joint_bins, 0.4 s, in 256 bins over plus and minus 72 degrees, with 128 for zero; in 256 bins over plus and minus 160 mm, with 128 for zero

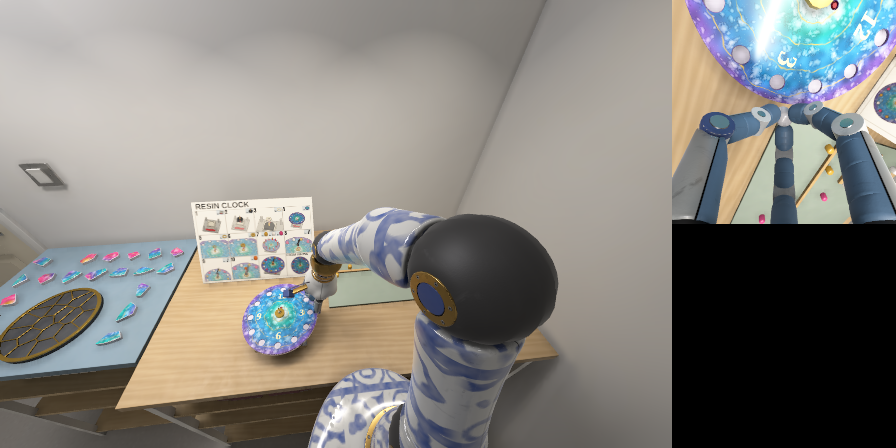R joints -19 6 3 129 10 36 20, 393 162 115, 13 16 -98, 99 -10 11, 10, tips 0 -12 146, 11 7 146, -12 7 146. Torso joints 530. Base. Camera 25 142 705, 77 -8 -64, -10 -99 0

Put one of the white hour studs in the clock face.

115 121 139 140 125 120 144 0 128 128 128 128 128 128 128 128 128 128 128 128 128
